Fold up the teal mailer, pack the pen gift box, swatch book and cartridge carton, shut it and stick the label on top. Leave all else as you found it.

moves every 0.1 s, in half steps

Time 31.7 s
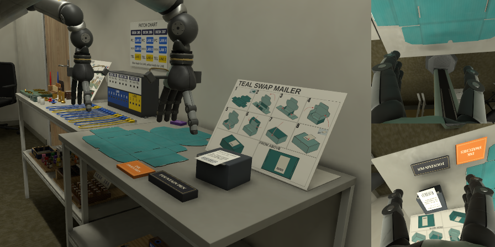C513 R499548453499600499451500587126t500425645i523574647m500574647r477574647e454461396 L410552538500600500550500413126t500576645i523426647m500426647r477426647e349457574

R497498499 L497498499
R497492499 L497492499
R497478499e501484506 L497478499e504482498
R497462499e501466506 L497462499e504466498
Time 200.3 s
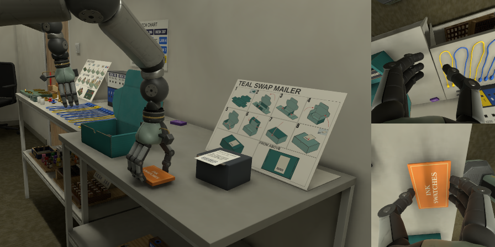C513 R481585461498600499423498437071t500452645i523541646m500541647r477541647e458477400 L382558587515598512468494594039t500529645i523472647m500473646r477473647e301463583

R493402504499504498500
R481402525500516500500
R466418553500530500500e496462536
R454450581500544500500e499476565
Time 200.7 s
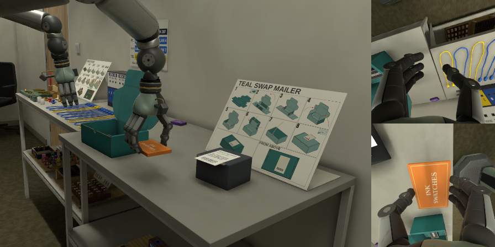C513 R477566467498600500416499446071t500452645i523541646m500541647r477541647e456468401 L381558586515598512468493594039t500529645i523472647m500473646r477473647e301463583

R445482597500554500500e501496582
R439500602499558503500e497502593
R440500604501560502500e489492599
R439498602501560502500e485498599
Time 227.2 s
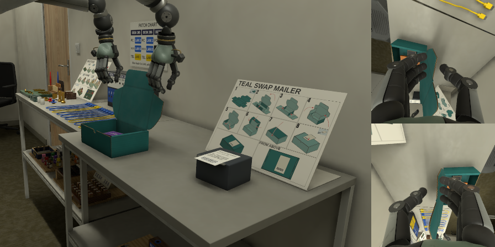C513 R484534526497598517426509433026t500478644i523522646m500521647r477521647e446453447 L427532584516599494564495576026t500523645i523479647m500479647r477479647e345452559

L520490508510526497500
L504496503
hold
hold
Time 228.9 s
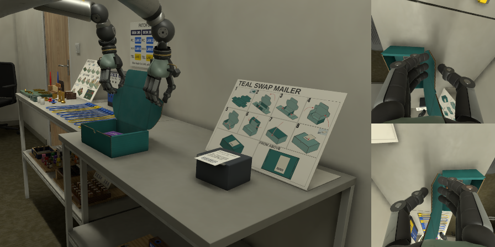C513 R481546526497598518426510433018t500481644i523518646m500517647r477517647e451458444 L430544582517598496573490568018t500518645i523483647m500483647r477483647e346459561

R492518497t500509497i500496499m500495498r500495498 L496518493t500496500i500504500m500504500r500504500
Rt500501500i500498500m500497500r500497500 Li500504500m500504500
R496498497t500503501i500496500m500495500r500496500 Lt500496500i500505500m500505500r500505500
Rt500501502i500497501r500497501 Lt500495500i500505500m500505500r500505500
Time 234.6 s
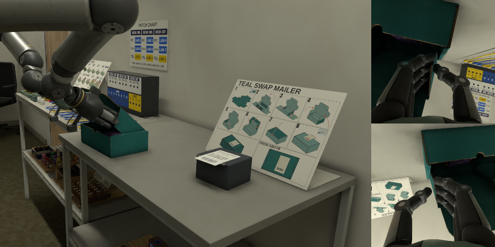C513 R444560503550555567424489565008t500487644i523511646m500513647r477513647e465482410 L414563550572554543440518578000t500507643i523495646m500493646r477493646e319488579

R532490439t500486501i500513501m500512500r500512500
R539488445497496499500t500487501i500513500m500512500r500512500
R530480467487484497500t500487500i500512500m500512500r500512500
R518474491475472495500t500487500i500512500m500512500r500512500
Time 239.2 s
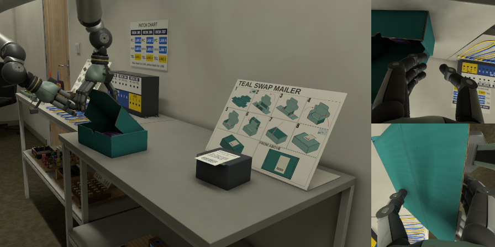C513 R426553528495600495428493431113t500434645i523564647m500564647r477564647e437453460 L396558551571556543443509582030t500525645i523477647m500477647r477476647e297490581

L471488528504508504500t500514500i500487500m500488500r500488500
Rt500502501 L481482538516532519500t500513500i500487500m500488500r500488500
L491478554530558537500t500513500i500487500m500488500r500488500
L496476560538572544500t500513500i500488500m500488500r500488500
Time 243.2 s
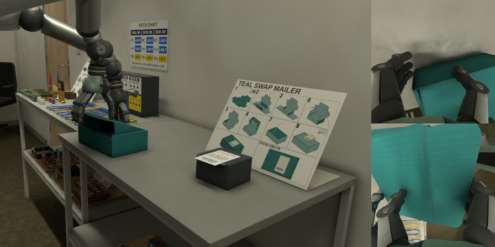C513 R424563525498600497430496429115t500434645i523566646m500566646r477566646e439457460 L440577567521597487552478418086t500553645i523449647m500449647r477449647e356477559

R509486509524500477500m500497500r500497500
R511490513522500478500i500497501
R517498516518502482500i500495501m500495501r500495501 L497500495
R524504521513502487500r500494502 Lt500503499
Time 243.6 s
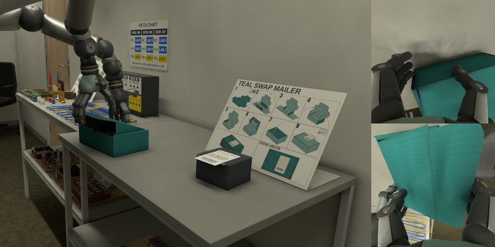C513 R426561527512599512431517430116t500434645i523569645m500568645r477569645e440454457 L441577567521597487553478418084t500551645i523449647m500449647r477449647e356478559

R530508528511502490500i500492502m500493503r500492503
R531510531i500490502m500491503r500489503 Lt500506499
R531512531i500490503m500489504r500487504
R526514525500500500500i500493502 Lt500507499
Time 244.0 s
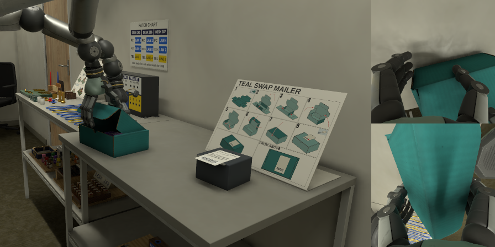C513 R431563532516597516431522431112t500434645i523563646m500564647r477564646e440456458 L441577567520597487553478418085t500551645i523449647m500449647r477449647e356478559

R524512521498500501500m500494502r500493502 Lt500506499
R516508514r500496501
R500496500i500499501m500498501e496498504
R487482487504500498500i500500501m500499500r500499500e498484492
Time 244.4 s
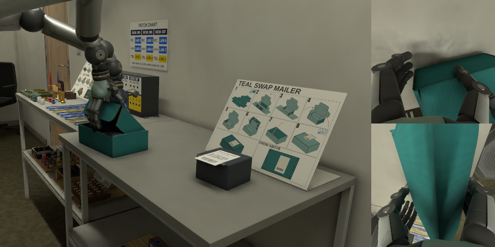C513 R434565535515598515431521430108t500434645i523560648m500560648r477559648e439458460 L441577567520597487553478418088t500554644i523449647m500449647r477449647e356477559

R477472476i500501500m500500499r500501500 Lt500503500
R472470471i500502500m500501500r500502500
R473472473497502504500i500502499m500502499
R477478476491502509500i500502499m500503499r500503499 Lt500501501
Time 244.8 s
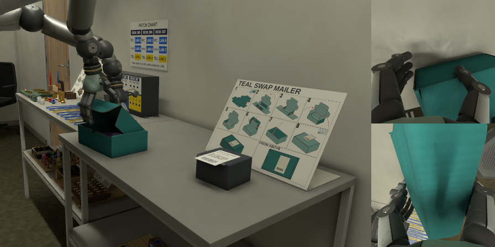C513 R429560530515598515431521431109t500434645i523562648m500561648r477561648e440453457 L440577566520597487552478418090t500556644i523449647m500449647r477449647e356478559

R481482480489500510500i500502499m500503499r500503499 Lt500499501
R485486483489500510500r500503499
R493488490489500510500 Lt500497500
R500486500490500512500i500501500
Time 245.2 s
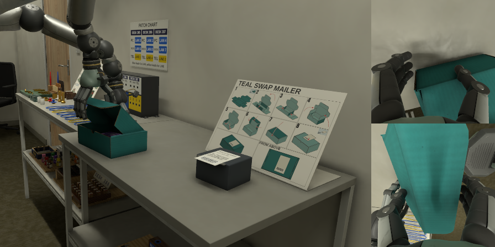C513 R426556527507599507430510430112t500434645i523563647m500563647r477563647e440452456 L441577566520597487552478417089t500556645i523449647m500449647r477449647e356478559

R504480503482500518500
R505476502474500524500t500503500i500499500m500499500r500499500
R504476504475500526500 Lt500499500
R502478504479500521500t500509501i500496501m500496501r500496501
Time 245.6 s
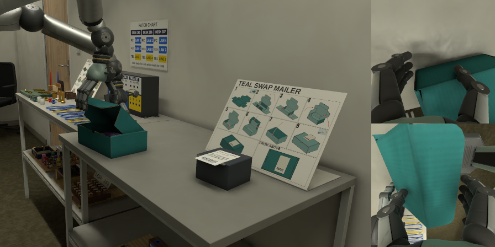C513 R427552528491599491430488430109t500436645i523563647m500563647r477563647e436453461 L441577566520597487552478417087t500554645i523449647m500449647r477449647e356478559

R503482501483498515500t500502500i500498500m500498500r500498500
R502486499489498510500t500503500i500496500m500496500r500496500
R500490500496500506500t500501499m500497499r500496499
R502494499i500496500m500496500r500496500 L498498496
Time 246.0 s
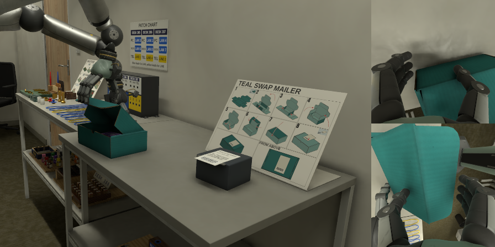C513 R427549528483597483432476431101t500440645i523559647m500559647r477559647e431454467 L440577566520597487552478417087t500553645i523449647m500449647r477449647e356477559

Rt500502500i500496500m500496500r500496500
R502498499t500504500i500496500m500495500r500495500
Rt500503500i500496500m500495500
R500496500t500505500i500496500m500495500r500495500
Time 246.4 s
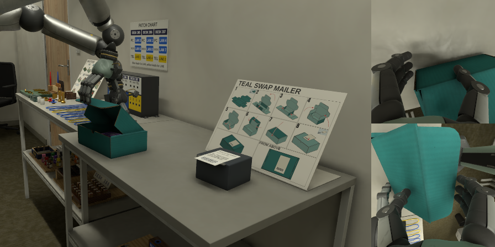C513 R428549529482597483432476431094t500443645i523555647m500554647r477554647e430454467 L441577566520597487552478417087t500553645i523449647m500449647r477449647e356477559

Rt500507500i500496500m500495500r500495500
R502496499t500509500i500495500m500495500r500495500
Rt500509500i500496500m500495500r500495500
R502498499t500508500i500495500m500495500r500495500
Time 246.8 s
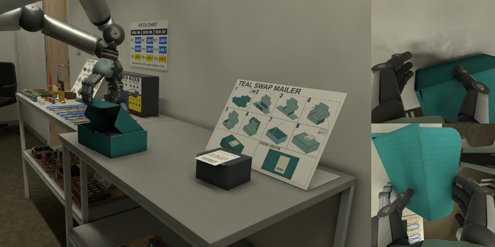C513 R428548529483597483432476431081t500450645i523550647m500549647r477548647e430454467 L440577566520597487552478417087t500553645i523449647m500449647r477449647e356477559

R500496500t500507500i500496500m500495500r500495500
Rt500507500i500494500m500495500r500495500
R499496498t500506500m500495500r500495500
R501496497t500506500i500494500m500495500r500495500
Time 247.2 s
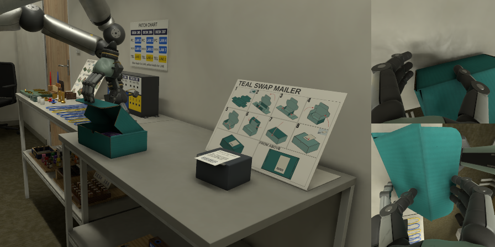C513 R428548530483597483432476431068t500457645i523545647m500543647r477543647e429454468 L440577566520597487552478417087t500553645i523449647m500449647r477449647e356477559

Rt500503500i500495500m500495500r500495500
R501498497t500504500i500495500m500495500r500495500
Ri500495500m500495500r500495500
R499498498i500499500m500499500r500499500
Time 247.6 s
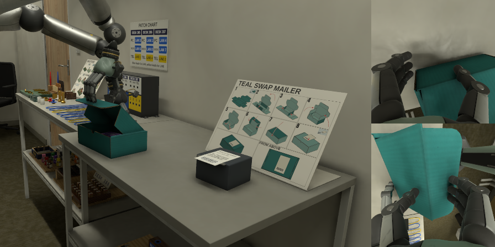C513 R429547530483597483432476431059t500461645i523539647m500538647r477538647e429454468 L440577566520597487552478417087t500553645i523449647m500449647r477449647e356477559

Rt500508499i500496500m500496500r500496500
Rt500501500i500499500m500499500r500499500
R500500496498500501500i500498500
R496508488495502503500 L500498496
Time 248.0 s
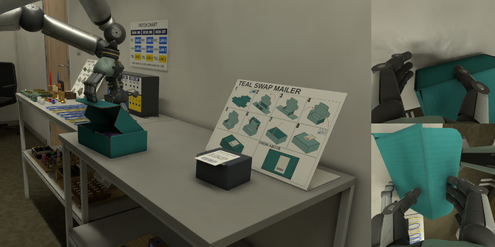C513 R429547530482597483432475431054t500464645i523537647m500536647r477536647e428454468 L440577566520597487552478417087t500553645i523449647m500449647r477449647e356477559

R494518483494502505500i500499500 L499498494
R495522485500502500500 L500500491
R495518489509500491500 L501498493500502500500
R493516490517500485500
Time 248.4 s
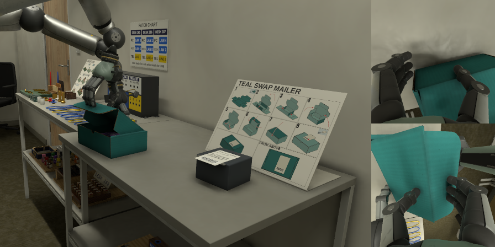C513 R428551528483597483431476432055t500463645i523536647m500536647r477536647e432456466 L441577565520597486551478417087t500553645i523449647m500449647r477449647e356478559

R494514492521500480500
R497512495521500479500t500499500 L498498496
R500508500519500479500
R501508502518500482500i500499500
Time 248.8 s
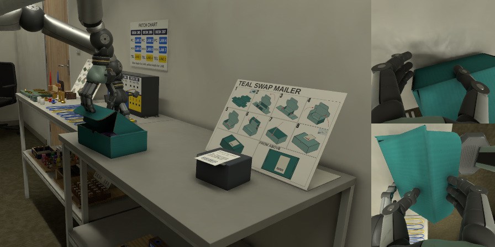C513 R428554527498600498429497430056t500463645i523537647m500536647r477536647e438454459 L441577565520597486551478417087t500553645i523449647m500449647r477449647e356478559

R504510504518500482500
R505510506515500486500
R508508507511500490500i500498499m500499500
R509510509r500499500
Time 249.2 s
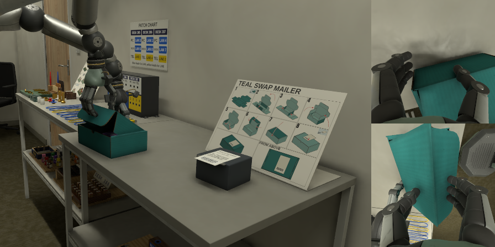C513 R429556529508599508430512430057t500463645i523537647m500537647r477537647e440454457 L441577565520597486551478417087t500553645i523449647m500449647r477449647e356478559

R513512512i500497499m500498500
R513514512497500504500r500498500e493512517
R513516512495500507500i500496500m500497500 Lt500501500
R511518508493500508500
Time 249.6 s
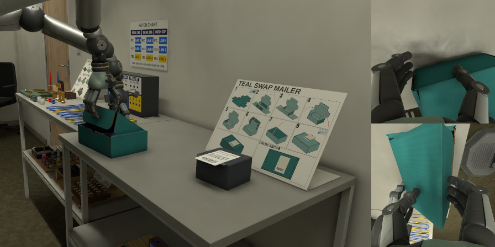C513 R432559531506600506429509430057t500463645i523537646m500537647r477537647e439456459 L441577565520597486551478417086t500553645i523449647m500449647r477449647e357478559

R507518505494500505500r500497500
R503520501i500496500
R498522496i500495500m500496500
R494524492504500496500r500496500
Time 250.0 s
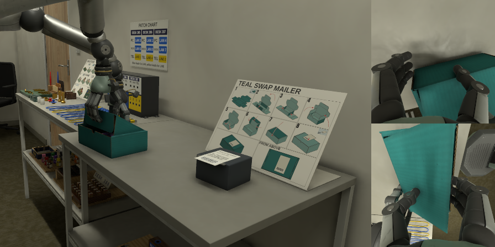C513 R432563532504600504429505430057t500462645i523537646m500537647r477537647e439459461 L441577565520597486551478417087t500553645i523449647m500449647r477449647e357478559

R493526490506500495500
R492524488504500496500i500494500m500495499
R492522488t500498501i500497500m500498500r500498500
R491518491496500504500i500498500r500499500
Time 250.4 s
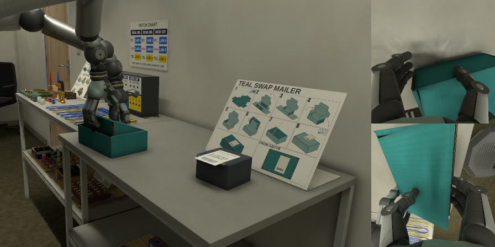C513 R430567530508599508430512430059t500460645i523537647m500537647r477537647e441460460 L441577565520597486552478417086t500553645i523449647m500449647r477449647e357478559

R493514490493500508500t500499500m500499499r500500499 Lt500502500
R494510492491500509500t500497500i500501499m500502499r500502499
R494508492489500510500t500499500m500501499
R494508492487500511500t500497500i500503499m500504500r500504500
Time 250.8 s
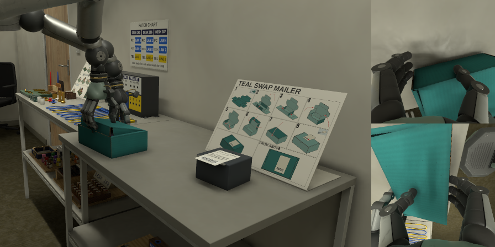C513 R429568529504600504429506430066t500456645i523539647m500539646r477539646e441461460 L441577565520597486552478417087t500553645i523449647m500449647r477449647e357478559

R494508492487500513500t500499500m500503500r500503500
R494508492487500513500t500496500i500506500m500506500r500506500
R496510491485500514500i500505500
R496510493485498514500
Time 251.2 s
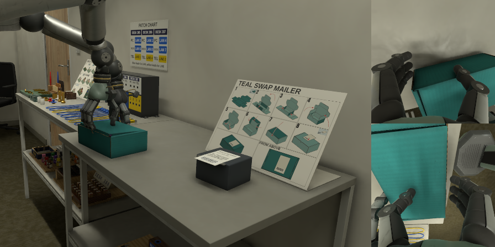C513 R428569528496600496429494430074t500452645i523543646m500544646r477544646e439464463 L441577565520597486551478417087t500554645i523449647m500449647r477449647e356478559

R498508496485498514500 Lt500501499
R498506496490500512500
hold
R496508493497500504500t500500501
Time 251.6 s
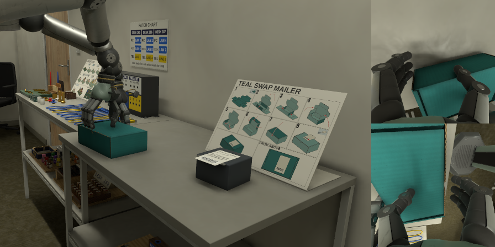C513 R428569528490599490430486430076t500452644i523545646m500545646r477545646e438465466 L441577565520597486551478417087t500554645i523449647m500449647r477449647e357478559

hold
hold
R496486493t500502500i500498500m500498500r500498500 Lt500500501
R500464491500506504500t500506500i500494500m500494500r500494500
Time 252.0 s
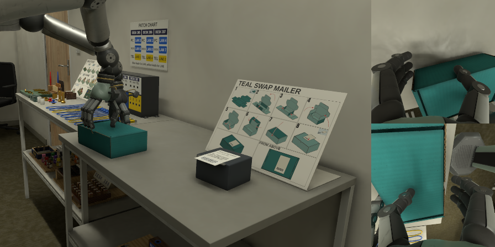C513 R428568528490599490430486430076t500452645i523545646m500545646r477545646e438465465 L441577565520597486551478417088t500554644i523449647m500449647r477449647e357478559

R512456487513528503500t500509500i500491500m500491500r500491500
R523464479525550501500t500512500i500489500m500489500r500489500e568492412 L498492496t500498500i500501500m500501500r500501500
R530472476534562501500t500512500i500488500m500488500r500488500 L502472499t500495500i500504500m500505500r500505500
R533476477536564500500t500512500i500488500m500488500r500488500 L505450502500496500500t500495500
